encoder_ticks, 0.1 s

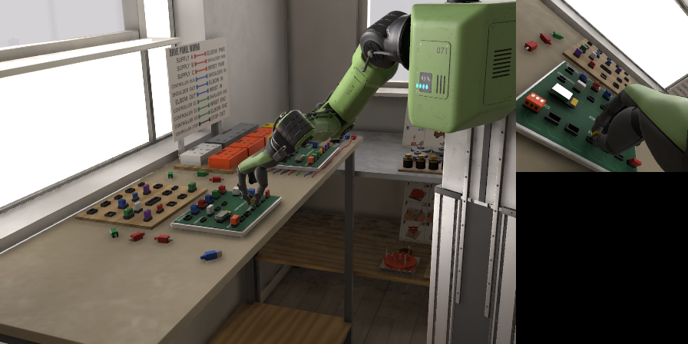R joints -24 47 138 -106 84, 306 -386 47, -3 -11 -99, 46 -88 9, 0, tips 15 39 124, 24 53 125, 6 55 125, -10 43 55. Torso joints 780. Base. Camera 1061 755 545, -54 -79 -30, -82 57 -4
1780,2583,3617,840,3004,0,15,39,124,24,53,125,6,55,125,-10,43,55,780,0,0,2048

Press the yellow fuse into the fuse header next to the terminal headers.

1794,2571,3608,827,2993,0,17,57,117,22,44,121,5,47,122,-10,43,55,779,0,0,2048
